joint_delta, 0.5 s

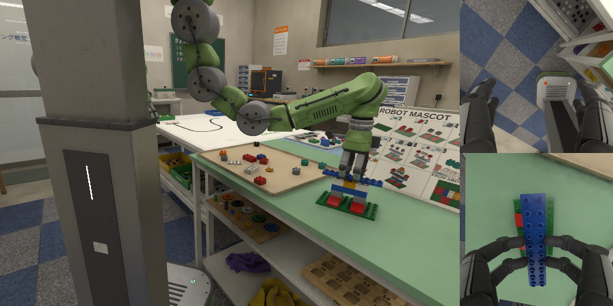R joints 87 11 34 68 120 148 54, 103 -670 88, 0 0 -100, 93 -37 0, 26, tips 18 -22 130, 18 20 130, -18 20 130, -18 -21 130. L joints 6 -44 90 71 70 -159 154, 396 230 157, 0 0 -100, 0 -100 0, 126, tips 18 74 147, 18 -74 147, -18 -74 147, -18 74 147. Torso joints 667. Base. Camera -630 -495 369, 92 25 -30, 27 -96 1

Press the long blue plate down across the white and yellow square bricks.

R503506493498505493502496t500500500i500497499m500496498r500505498 L499500501499500500501500 B500500500
